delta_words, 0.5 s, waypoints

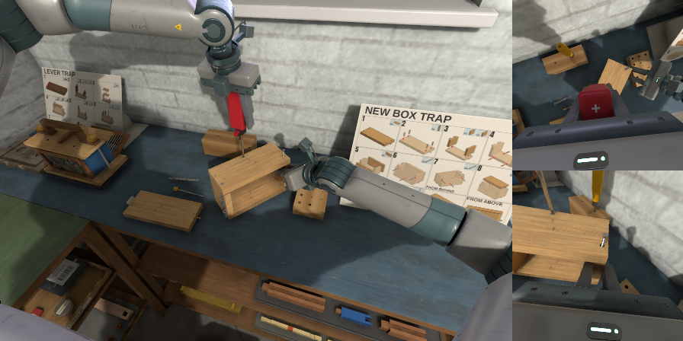R 55 569 572, -43 59 69, 85 0 53, 19. L -55 377 568, 10 97 21, 90 1 -44, 42. Base. Camera 636, -3 70 71, 100 4 0

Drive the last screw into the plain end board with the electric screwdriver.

R right 0 tipaway 0 close 19 L right 57 up 36 cw 1 tipright 1 close 9 B500500500
